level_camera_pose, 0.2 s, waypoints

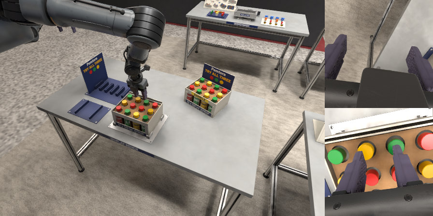R -111 669 810, 9 98 20, 90 0 -43, 42. L -663 541 1374, 3 100 6, 98 -2 -19, 94. Base. Camera 826, 1 68 73, 100 -1 0
R472667453509598520590500457042 L334635593503600506598498481094 B500500500

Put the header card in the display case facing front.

R469656456509598519590500457042
